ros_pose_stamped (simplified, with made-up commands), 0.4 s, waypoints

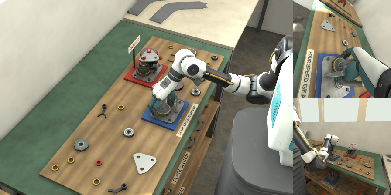R 425 -246 59, 1 0 -100, 70 72 1, 71, tips 15 4 124, 24 89 125, 6 90 126, -10 40 62, -21 39 56. Camera 298 713 1074, 14 -70 -70, -98 -21 1
pose: {position: {x: 0.4253, y: -0.2458, z: 0.0592}, orientation: {x: 0.376, y: 0.927, z: 0.002, w: 0.006}}
gripper: {position: 0.0709}
thumb: {thumb_x: 0.0151, thumb_y: 0.0036, thumb_z: 0.1244}
index: {index_x: 0.0238, index_y: 0.0892, index_z: 0.1253}
middle: {middle_x: 0.0062, middle_y: 0.0899, middle_z: 0.1258}
ring: {ring_x: -0.0096, ring_y: 0.0400, ring_z: 0.0616}
little: {little_x: -0.0215, little_y: 0.0394, little_z: 0.0556}

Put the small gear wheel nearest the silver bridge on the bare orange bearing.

pose: {position: {x: 0.4311, y: -0.2400, z: 0.1574}, orientation: {x: 0.370, y: 0.929, z: 0.002, w: 0.007}}
gripper: {position: 0.0699}
thumb: {thumb_x: 0.0152, thumb_y: 0.0041, thumb_z: 0.1244}
middle: {middle_x: 0.0062, middle_y: 0.0892, middle_z: 0.1257}
ring: {ring_x: -0.0096, ring_y: 0.0400, ring_z: 0.0660}
little: {little_x: -0.0212, little_y: 0.0389, little_z: 0.0595}
